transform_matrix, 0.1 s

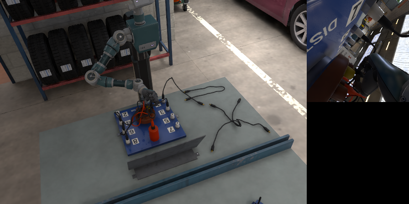R 579 -139 105, 91 -40 1, 40 91 -2, 3, tips 17 36 106, 18 62 108, 6 46 62, -10 43 55, -22 42 51. Base. Camera 1777 -446 1283, -71 19 -68, 34 94 -9
matrix: -0.002 0.404 0.915 0.579 -0.018 0.915 -0.404 -0.139 -1.000 -0.017 0.005 0.105; gripper: 0.003; thumb: 0.017 0.036 0.106; index: 0.018 0.062 0.108; middle: 0.006 0.046 0.062; ring: -0.010 0.043 0.055; little: -0.022 0.042 0.051
base: 0.000 0.000 0.000

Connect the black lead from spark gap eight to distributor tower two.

matrix: -0.004 0.403 0.915 0.578 -0.019 0.915 -0.403 -0.139 -1.000 -0.019 0.004 0.102; gripper: 0.000; thumb: 0.020 0.052 0.096; index: 0.021 0.046 0.099; ring: -0.011 0.043 0.056; little: -0.021 0.041 0.051
